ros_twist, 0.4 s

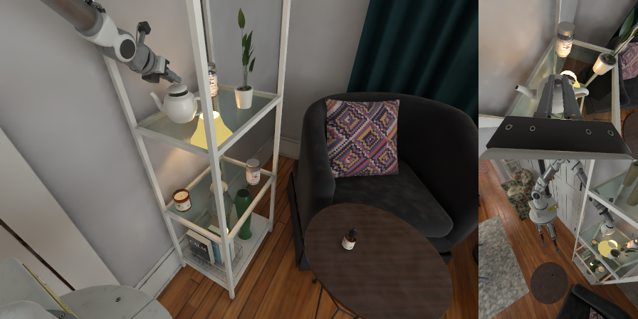R 624 348 1076, 79 23 -57, 28 -96 0, 15. Camera 113 -212 1304, 67 43 -61, 52 -85 -4

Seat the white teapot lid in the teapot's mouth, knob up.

twist: {linear: {x: 0.006, y: 0.002, z: -0.044}, angular: {x: 0.00, y: 0.00, z: 0.00}}
gripper: {position: 0.000}
